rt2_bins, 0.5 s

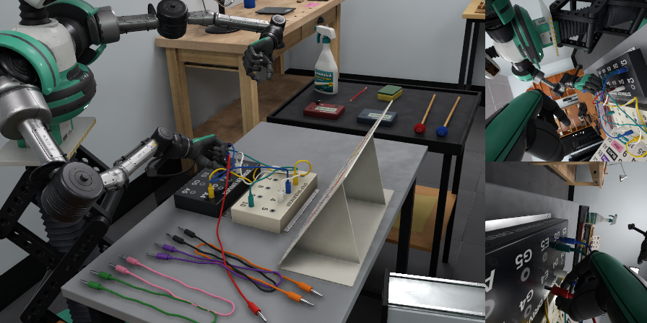R 453 3 882, 79 -10 -61, 12 99 0, 2, tips 15 34 124, 16 59 125, 6 43 74, -10 40 66, -21 39 59. L 562 202 1074, 26 -86 -43, 95 30 -1, 8, tips 15 -30 124, 15 -63 125, 6 -43 74, -10 -40 66, -22 -39 59. Base. Camera 580 -1249 1550, -6 89 -46, 100 3 -7

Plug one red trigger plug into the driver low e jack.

0 128 128 128 128 128 128 255 131 147 116 132 109 115 128 128 125 128 128 125 129 129 125 128 128 128 128 128 128 232 128 128 128 128 128 128 128 128 128 128 128 128 128 128 128 128 128 128
